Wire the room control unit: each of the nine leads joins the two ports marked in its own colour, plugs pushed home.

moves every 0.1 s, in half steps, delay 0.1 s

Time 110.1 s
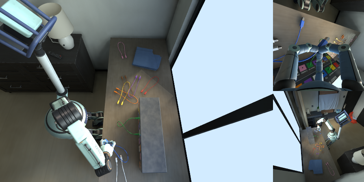C563 R456761275494581558524445580002t500492633i508504628m494507634e423656295

R498484502508520497500
R496484503508520497500
R497484505508520499500
R498484502508520499500
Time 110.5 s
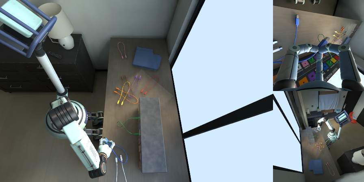C563 R456758276505578563535440572002t500492633i508504628m494507634e420654295

R498484502508520497500
R498484502506520497500
R498484502506520497500
R498484502508520499500
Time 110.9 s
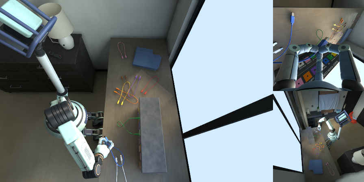C563 R456754277517574565545435562002t500492633i508504628m494507634e415651296

R498484500508520499500
R500484502508520497500
R498484502508520497500
R498484502508520499500
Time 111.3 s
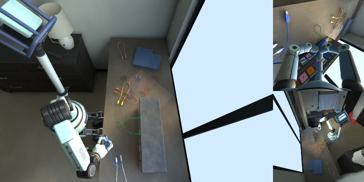C563 R456750277529570566552431550002t500492633i508504628m494507634e412650296

R498484502508518499500
R498488500
R500496500502504500500
hold
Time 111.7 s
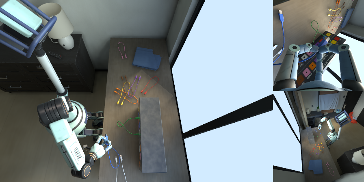C563 R456747278536567565556429542002t500492633i508504628m494507634e411648297

R500500500
hold
hold
hold
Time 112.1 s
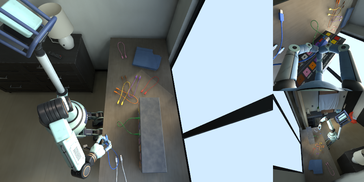C563 R456747278536566565556429541002t500492633i508504628m494507634e411648297

R490450502502508498500
R480400504503516495500
R475378507503520493500
R478378504505522493500t500509494i496498498m511490490
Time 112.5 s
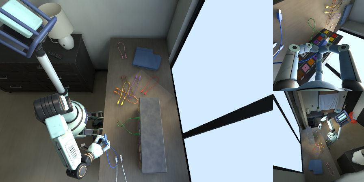C563 R454733278543565563558427536002t500492633i508504628m494507634e403642308

R484378501505520495500t500510493i495498497m512489489
R490378502505520495500i494497496m513489487
R494378503505520493500t500511492
R498374500504520491500m514488487
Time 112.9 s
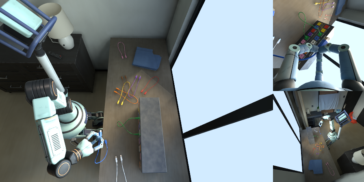C563 R451707279555561557560424525001t500492633i507504628m494507634e395637323

R502374498504518491500
R504376497505518493500
R504370499505518493500
R507370503504516491500
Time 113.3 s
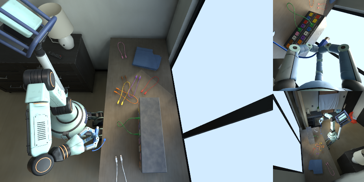C563 R451683278564558550559421516001t500492633i507504628m494508634e393636331

R523372516506514491500
R542376529508512490500
R552380537508508490500
R554378537510508490500
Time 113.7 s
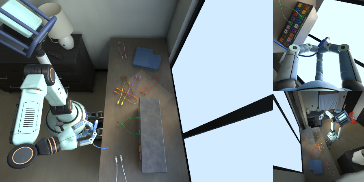C563 R457652283573552545555417506001t500492633i507504628m494507634e391636338

R554378537512506490500
R556382538512504490500
R566396547513502492500
R580410558515500491500
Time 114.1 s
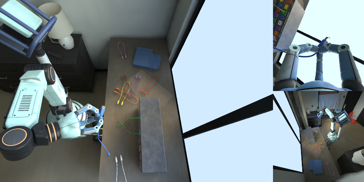C563 R467630291577545545551414499001t500492633i507504628m494507634e391636336

R594428568517498493500
R599448573517498493500
R601456575519498492500
R604456578519498492500
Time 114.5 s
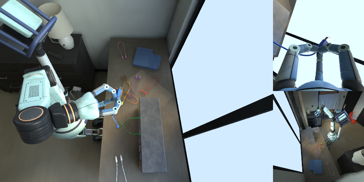C563 R485614305578538550548413491001t500492633i507504628m494507634e393636332

R604462578519496492500
R604470576519496492500
R604482576519496494500
R601494575519498494500
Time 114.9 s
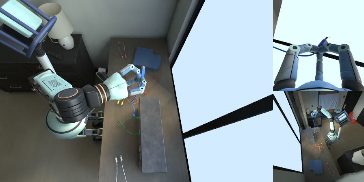C563 R507605322578527557545413480001t500492633i507504628m494507634e401638327

R597500572519498494500
R585500564520498496500
R573500554520498498500
R561500544518498499500
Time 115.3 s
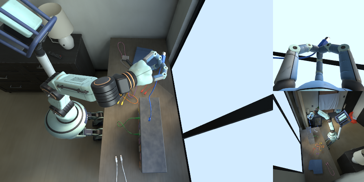C563 R528604338577516562543416468001t500492633i507504628m494507634e414643324

R554500539516500499500
R547500536516500499500
R529500523
Rt500508495i497499499m510490491
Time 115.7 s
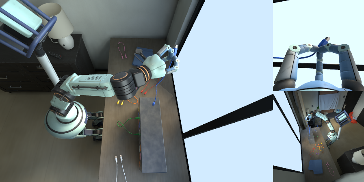C563 R539603346577509564543420459001t500492633i507504628m494507634e422647324

hold
R500500498
hold
hold
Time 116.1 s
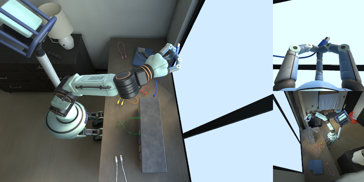C563 R539603346577508564543420458001t500492633i507504629m494507634e422647324

hold
hold
hold
hold
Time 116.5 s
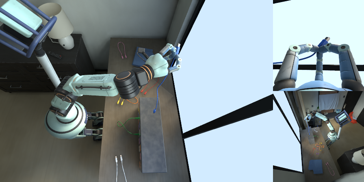C563 R540603346577508564543420458001t500492634i507504629m494507634e422647324

R516524511505498505500
R528550521510496510500
R513574506513492518500
R483584483513490526500
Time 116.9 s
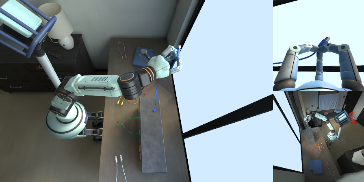C563 R543610349575509566548424456001t500492634i507504629m494507634e422647325

R456584461512490530500t500509494i496498498m511490490
R445580453512490530500t500510493i495498497m512489489
R442580452512490530500t500511492i494497496m514488487
R442580450510490531500i493496496
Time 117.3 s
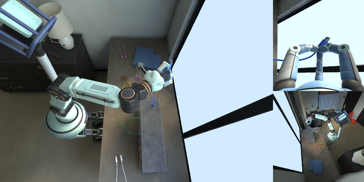C563 R534629341567517572566441453001t500492634i507504629m494508634e414643325

R440578450510490531500
R440578450512490530500
R442580452512490530500
R446584451512492530500
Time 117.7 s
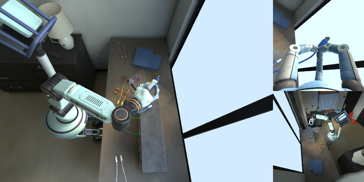C563 R523644332559523577578458453001t500492634i507503629m494508635e410642324

R454588458516494532500
R461592467520498531500
R469596473520500531500
R471598477520502533500
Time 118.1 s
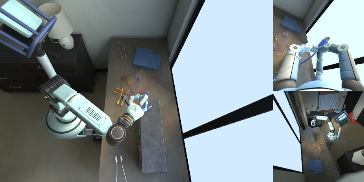C563 R512662323551525582586482452001t500492634i507503629m494508635e410642321

R471596477522504532500
R470596479522506531500
R470596481522506531500
R470596481522504531500
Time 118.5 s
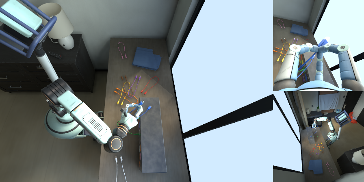C563 R505686318548522585585514449001t500492634i507503629m494508635e414644317

R470598481522504531500t500510493i495498497m513488489
R470596481522506531500i496498498m511489490
R466598482522508531500t500509494i496499498
R466594484522506529500t500510493i495498497m512489489
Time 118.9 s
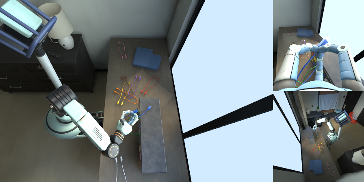C563 R499704314547518586577538450001t500492634i507503629m494508635e418647311

R469594485524506528500t500511492i494497496m513488488
R471594485522508529500t500512491i493497495m514488486
R473594485522508531500t500509494i496498498m511489490
R475594486522508531500
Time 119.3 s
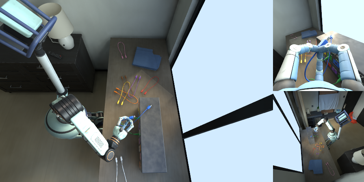C563 R492727310549512586562565455001t500493634i507503629m494508635e427656299

R483592487522508529500t500509493
R494594487522508529500
R506592489524508528500
R519584490521508525500t500510493i495498497m512489489
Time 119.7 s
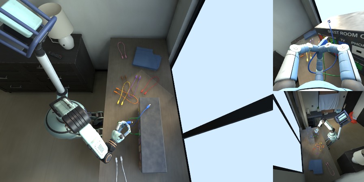C563 R489748307552508585543583465001t500493634i507503630m494508635e435670289

R528570495516506519500m511489489
R533552500511504514500m512489489
R531530504505504507500t500511492i494497496m513488488
R526510507t500509493i495498497m511489489
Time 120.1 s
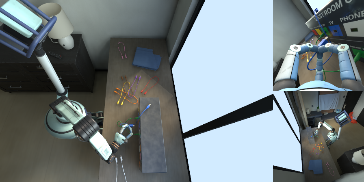C563 R496761306554505584531592474001t500493634i507503630m494508635e442681285

R515500505
hold
R502500500
hold
hold
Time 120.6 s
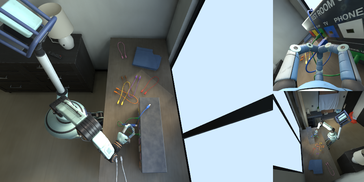C563 R499762307555505583530592474001t500493634i507504630m494508635e443681286

hold
R511496502498500500500
R523494502496502501500
R523496502
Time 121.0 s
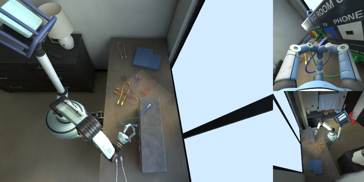C563 R501761307555507583530591472001t500493634i507504630m494508635e443680287

R514498501
R510500500
R510500500
R510500500
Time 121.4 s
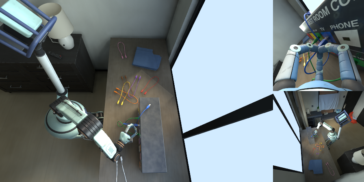C563 R503761307555507583530591472001t500493634i507503629m494508635e444681288

R510500500t500510493m512489489
R512500500t500511492i494497496m514488487
R514500499t500512491i493497495m515487486
Rt500513491i492496495
